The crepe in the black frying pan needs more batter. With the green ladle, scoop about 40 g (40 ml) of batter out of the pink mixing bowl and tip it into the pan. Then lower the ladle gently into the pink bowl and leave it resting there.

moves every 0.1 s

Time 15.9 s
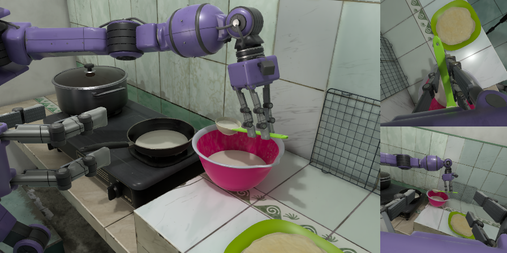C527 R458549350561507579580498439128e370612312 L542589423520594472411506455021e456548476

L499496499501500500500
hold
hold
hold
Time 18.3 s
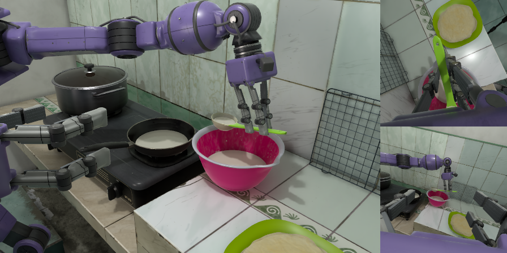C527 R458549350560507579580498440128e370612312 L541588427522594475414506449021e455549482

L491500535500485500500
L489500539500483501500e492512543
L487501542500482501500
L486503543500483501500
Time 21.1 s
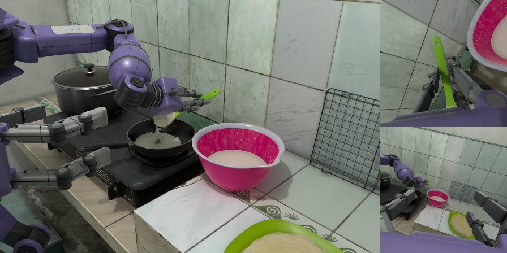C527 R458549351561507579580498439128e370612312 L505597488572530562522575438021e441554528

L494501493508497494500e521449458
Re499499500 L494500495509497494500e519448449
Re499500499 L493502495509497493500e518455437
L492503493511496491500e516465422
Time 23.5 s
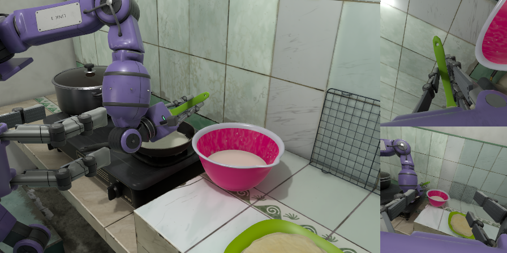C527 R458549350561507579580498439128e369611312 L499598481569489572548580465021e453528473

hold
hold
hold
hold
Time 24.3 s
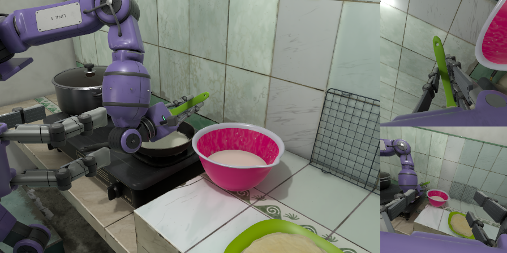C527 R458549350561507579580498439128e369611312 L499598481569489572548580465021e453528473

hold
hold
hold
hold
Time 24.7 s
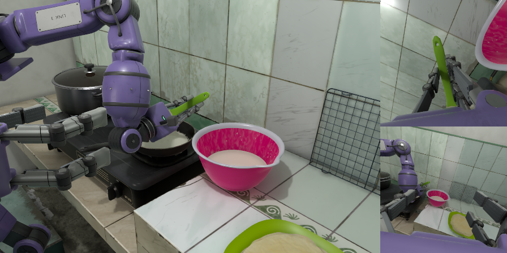C527 R458549350561507579580498439128e369611312 L499598481569489572548580465021e453528473

L501498500498500501500
L503496501496500502500
L505493503493500504500
L508490505490500506500
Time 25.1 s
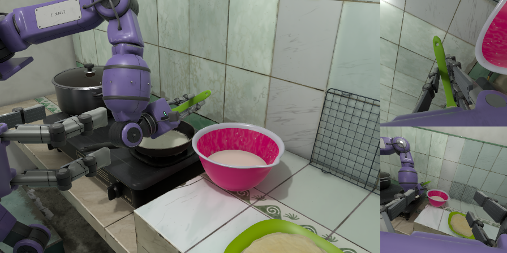C527 R458549350560507579580498440128e369611312 L501596482569496572546580460021e452524477

L510487506487500508500
L511486507486500509500
L512487507485500508500e486477539
L512488507485500508500e486486545
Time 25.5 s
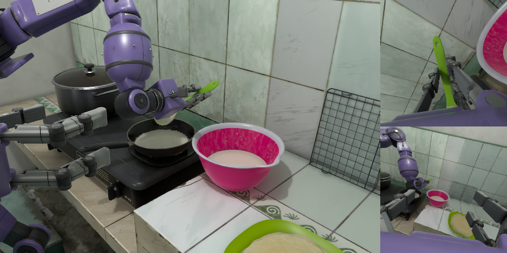C527 R458549350560507579580498440128e369611312 L506590485568520571536574444021e447512491

L513489507485500509500e486494547
L513489506485500508500e486499545
L515489503485501507500e487502539
L520488499484502506500e488503532
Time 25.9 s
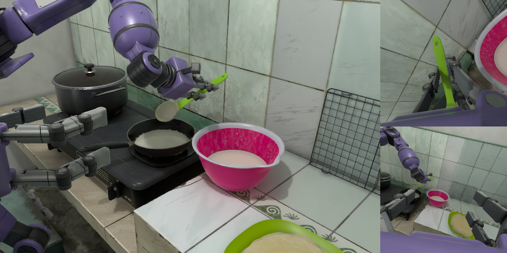C527 R458549350560507579580498440128e369611312 L512585487564544563527564428021e441511510

L525486493484502504500e491501521
L528484488484503503500
L531483483483503502500
L533483481483503501500
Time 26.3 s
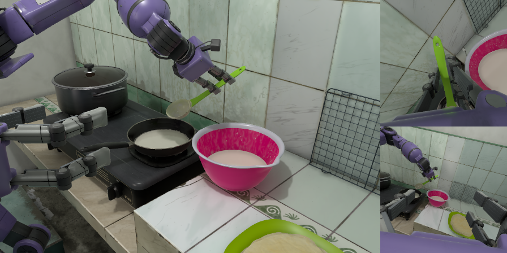C527 R458549350560507579580498439128e369611312 L524578482562562547521544413021e438511516

L534487479485503500500
L534491477486503500500
L533495474488503500500e510505483
L533499471489503500500
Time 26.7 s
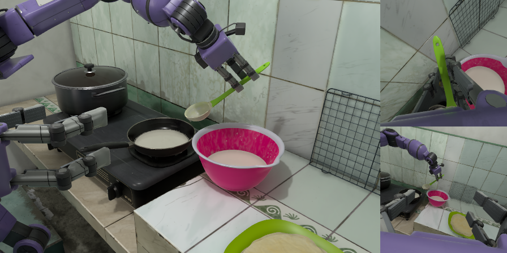C527 R458549350561507579580498439128e369611312 L539574472563572530517525405021e441513512

L533501469490502499500
L533504469490502499500
L530509471491502500500
L524515475493502500500
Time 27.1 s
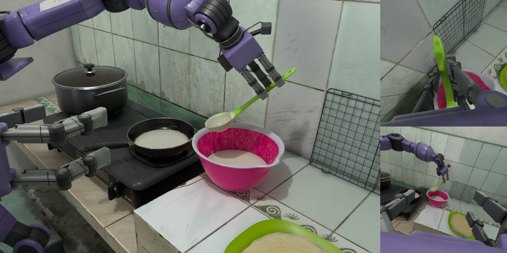C527 R458549350561507579580498439128e369611312 L553575459563576517515510402021e448520500

L516526481495501500500
L509536488497501500500
L503543494
L499545498499500501500e505517497
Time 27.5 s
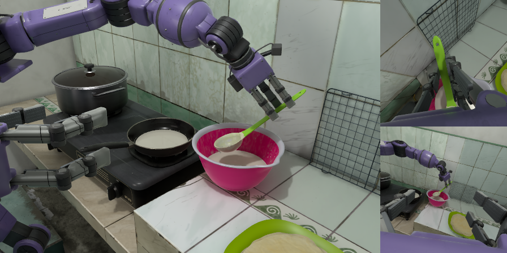C527 R458549350561507579580498439128e369611312 L558589453563577512513505401021e452529495

L497540499
L498533500500500502500
L499526500
L499520500500500502500
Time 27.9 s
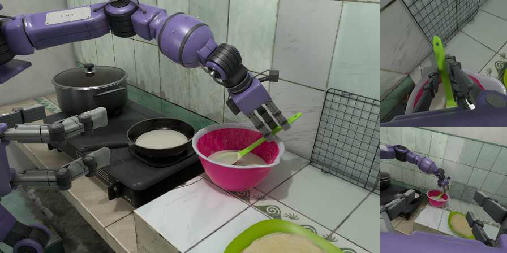C527 R458549350561507579580498439128e369611312 L558604453561578512513504401021e453536493

L499515500500500502500
L500513500
L500509500500500501500
L500505500
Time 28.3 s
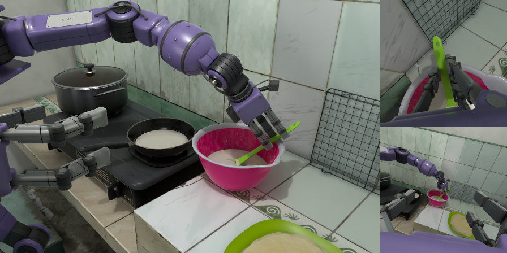C527 R458549350561507579580498439128e369611312 L557610453559580512513505401021e454539492

L500502500
hold
hold
hold
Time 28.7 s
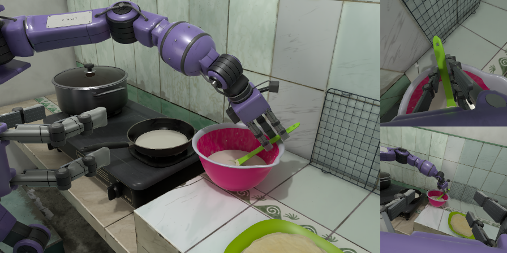C527 R458549350560507579580498439128e369611312 L557610453559580512513505401021e454539492

L500501500500500500520
hold
hold
hold
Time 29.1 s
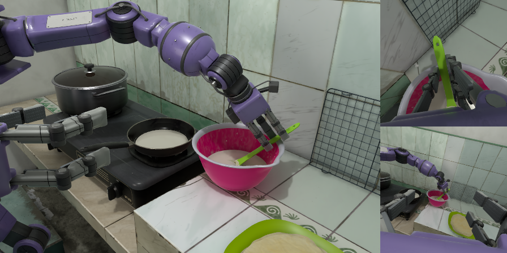C527 R458549350560507579580498439128e369611312 L557610453559580512513505401026e454539492

hold
L501501501
hold
L500498500
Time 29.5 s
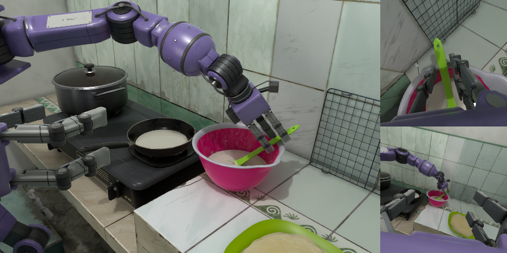C527 R458549350560507579580498439128e369611312 L557610453559580512513505401041e454539492

L498494500500500500503
L494488499
L490482498499501500514
L486476497498501501500
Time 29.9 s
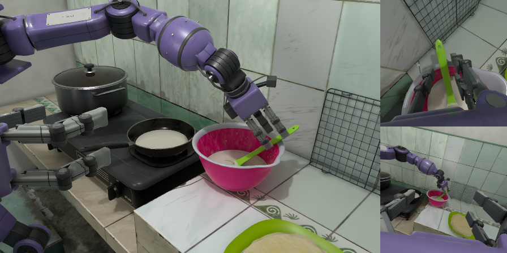C527 R458549350560507579580498440128e369611312 L555605452559580511513504401055e453535495

L482472498498501503523
L477467497497502505500
L474465497495503506540
L472463498494503507500e485475522
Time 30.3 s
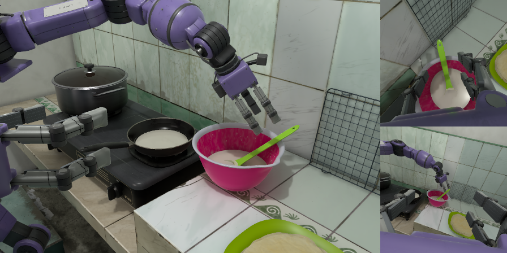C527 R458549350560507579580498440128e369611312 L545591451555583505510500400086e449526504

L471463499494504507536
L473467498494503507500
L478473498495502506511
L485482499497502504500
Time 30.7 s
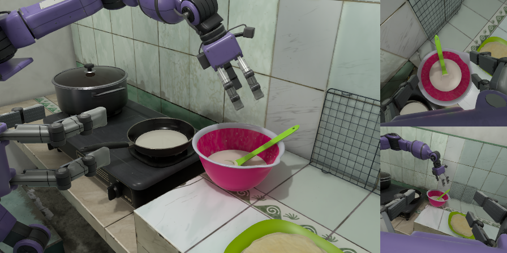C527 R458549350560507579580498440128e369611312 L533577451547588496505492400127e443518512

L491489499498502503500
L496495499
L499498500
hold
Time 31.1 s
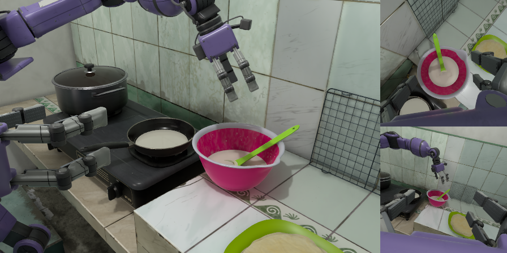C527 R458549350560507579580498440128e369611312 L531574451545589493504490401128e442517513

hold
hold
hold
hold
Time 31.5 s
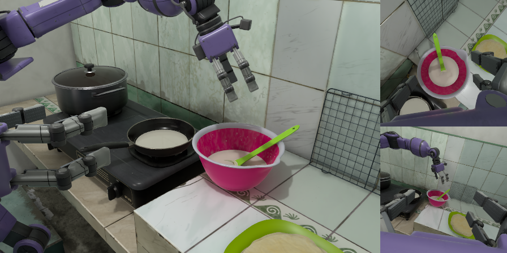C527 R458549350560507579580498439128e369611312 L531574451545589493504490401128e442517513

hold
hold
hold
hold
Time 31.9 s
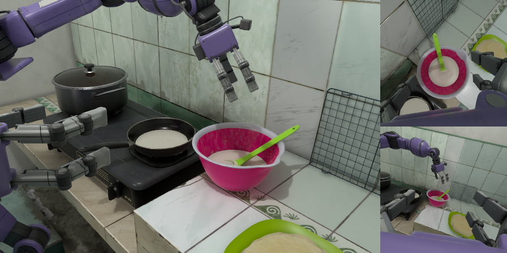C527 R458549350560507579580498439128e369611312 L531574451545589493504490401128e442517513

hold
hold
hold
hold
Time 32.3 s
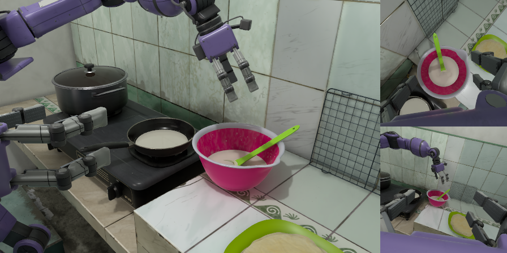C527 R458549350560507579580498439128e369611312 L531574451545589493504490401128e442517513

hold
hold
hold
hold
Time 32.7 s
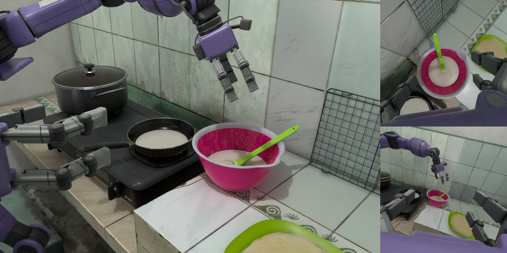C527 R458549350560507579580498439128e369611312 L531574451545589493504491401128e442517513

done
